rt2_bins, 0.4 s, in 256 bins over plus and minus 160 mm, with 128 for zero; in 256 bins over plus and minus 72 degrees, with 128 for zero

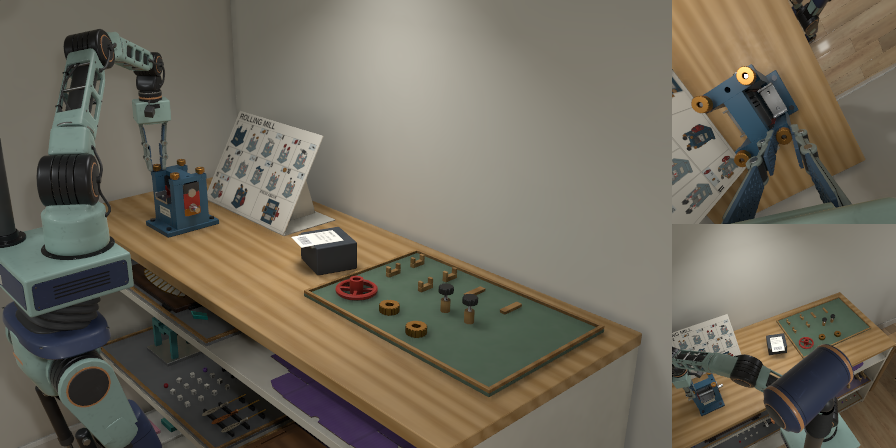R 451 466 187, 0 1 -100, -97 25 1, 24. Base. Camera -519 -1542 830, 59 72 -36, 77 -63 -1

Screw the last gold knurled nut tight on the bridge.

0 128 128 128 128 127 116 182 128 128 128
